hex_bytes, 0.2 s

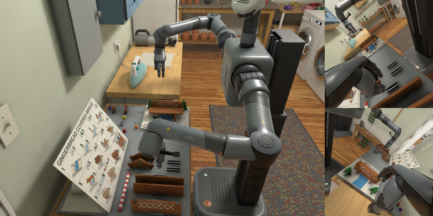R -8 630 1316, 0 100 0, -9 0 -100, 75, tips 17 1 124, 28 92 125, 6 93 125, -13 40 67. L -16 737 685, 2 100 1, -9 1 -100, 19, tips 17 -29 124, 25 -64 125, 6 -64 124, -13 -40 67. Base. Camera 1638, 0 56 83, 100 1 0

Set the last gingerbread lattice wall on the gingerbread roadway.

80080080080080080038F800800800800800800800800800800800800813A9B8147FF7DD7EBCD0800800800800800800800800800800800800800800800
